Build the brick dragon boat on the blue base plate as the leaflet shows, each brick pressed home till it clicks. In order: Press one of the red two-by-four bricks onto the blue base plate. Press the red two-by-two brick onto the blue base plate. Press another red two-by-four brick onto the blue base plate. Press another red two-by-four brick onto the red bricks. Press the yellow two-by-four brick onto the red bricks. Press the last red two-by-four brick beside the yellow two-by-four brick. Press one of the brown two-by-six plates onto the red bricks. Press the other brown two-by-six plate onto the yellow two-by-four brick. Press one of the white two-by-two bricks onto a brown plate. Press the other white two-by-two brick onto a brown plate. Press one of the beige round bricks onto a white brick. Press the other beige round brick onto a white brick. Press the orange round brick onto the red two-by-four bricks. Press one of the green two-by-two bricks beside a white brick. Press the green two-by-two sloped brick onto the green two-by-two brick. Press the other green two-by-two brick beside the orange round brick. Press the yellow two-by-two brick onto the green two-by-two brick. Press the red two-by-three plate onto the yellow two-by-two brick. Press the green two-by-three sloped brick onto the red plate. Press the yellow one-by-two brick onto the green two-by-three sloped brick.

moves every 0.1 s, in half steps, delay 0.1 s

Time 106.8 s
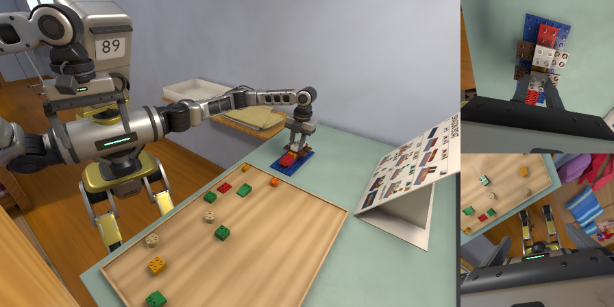C534 R428566356500600500417500444110e358525342 L569627447500600500575500434031e511589485

L500522500
L500526500
L500528500
hold
hold
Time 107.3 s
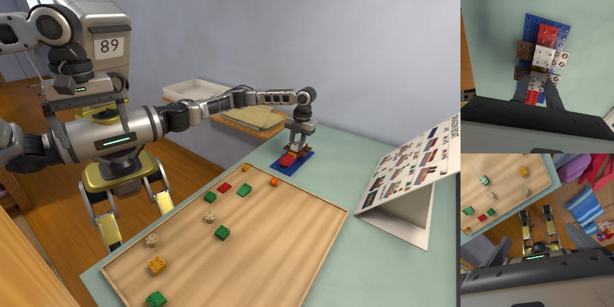C534 R427566356501600500417500444110e358525342 L569627447501600500575499434031e510589486

L500514500
L500504500
L500498500
L500492500
hold
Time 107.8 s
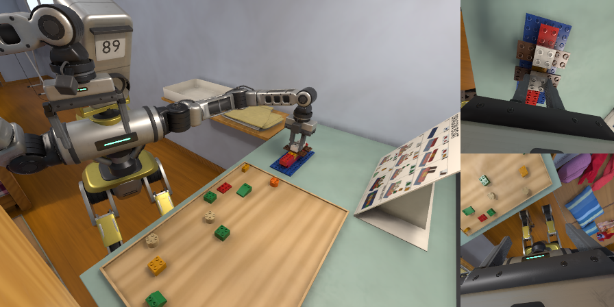C534 R428566356500600500417500444110e358525342 L569627447500600500575500434031e511589485

L500496500
L500500500
L500504500
L500510500
L498514499
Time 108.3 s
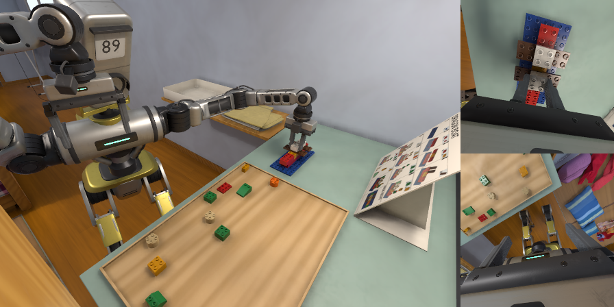C534 R428566356500600500417500444110e358525342 L569627447500600500575500434031e510589485

L498518499
L498522499
hold
L499518502
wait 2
L500508500
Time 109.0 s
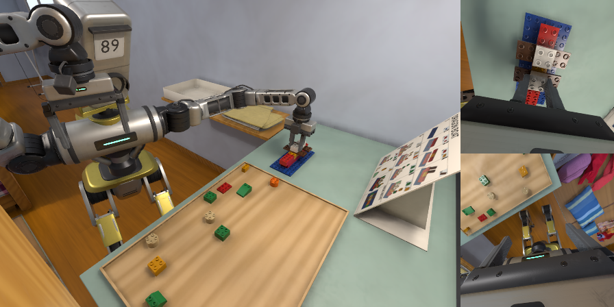C534 R427566356500600500417500444110e358525342 L569628447501600499575499434031e510589486

L500502500501500502516
L498500499
hold
L499498502
L500496500
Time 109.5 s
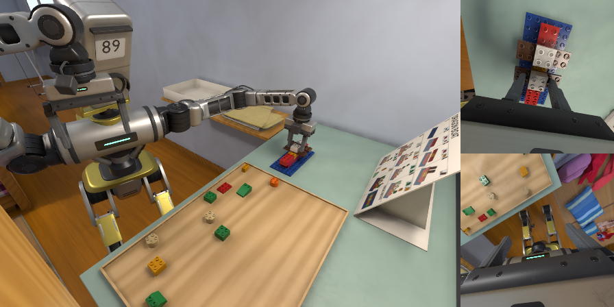C534 R428566356500600500417500444110e358525342 L569628447500600500575500434047e510589486

L495480494
L488462486
L470458468
L450466450
L434484434
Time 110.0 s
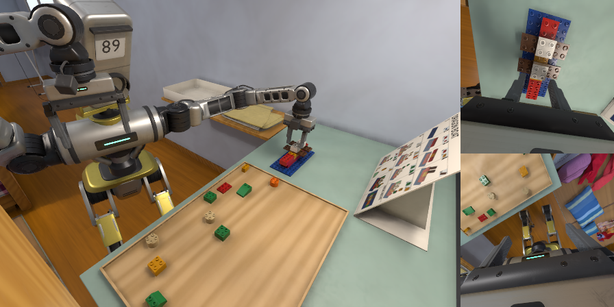C534 R428566356500600500417500444110e358525342 L565621443500600500575500434047e511589485

L426500426
L425508423
L425508423
L423508423
L423510421
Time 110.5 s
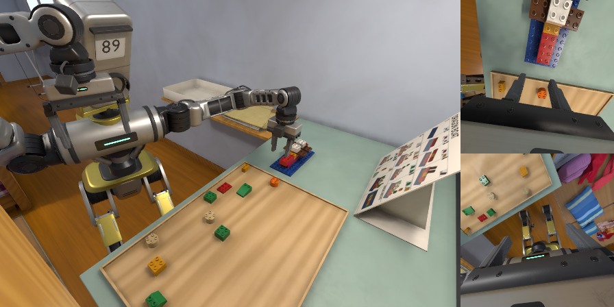C534 R428566356500600500417500444110e358525342 L546620424501600500575500434047e512589483

L423510421
L423510423e527498450
Re499496498 L423510423e529494444
L425510423e528494435
L425508423e529498425
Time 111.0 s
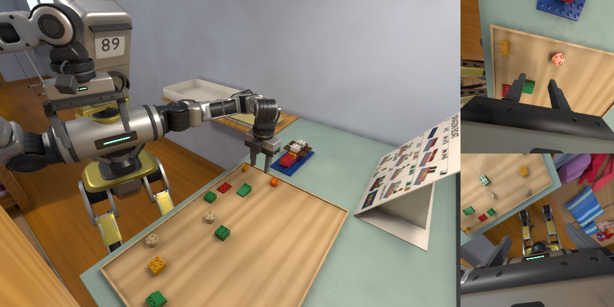C534 R428566356500600500417500444110e358524342 L524623402500600500575500434047e519589471

L425508423e526498420
L425510423e521496408
L425508423e516496405
L423510423499498502500e509494400
L426512426e500498396
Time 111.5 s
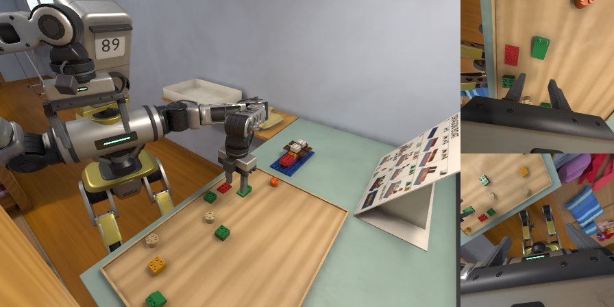C534 R428566356500600500417500444110e358525342 L503625381500600500575500434047e526588447

L434514434e495500411
L446516444e491506424
L463522462e492510450
L478526477e495510474
L490516491
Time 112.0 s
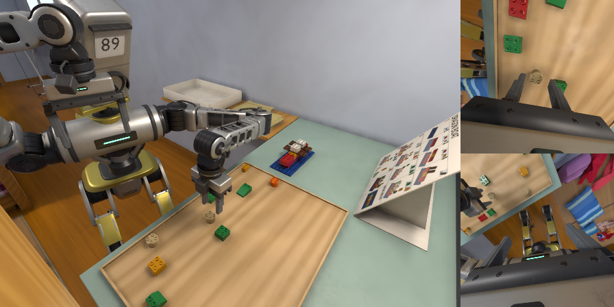C534 R428566356500600500417500444110e358524342 L487629364500600501576501435047e525588424

hold
hold
hold
L502516499
L502532499
